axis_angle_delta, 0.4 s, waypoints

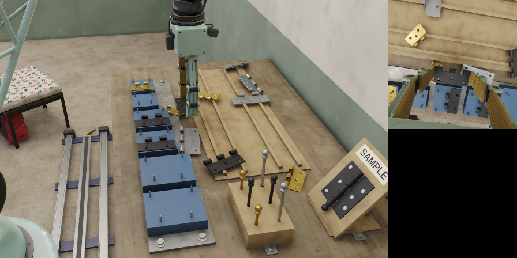R 519 -471 83, 0 -1 -100, -100 -2 0, 102. Base. Camera -481 -301 659, 82 -15 -56, -18 -98 1

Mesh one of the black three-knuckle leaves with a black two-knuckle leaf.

position: 0.4 3.3 0.0; rotation: 0.01 -0.01 -1.00 30.6; gripper: 9.2
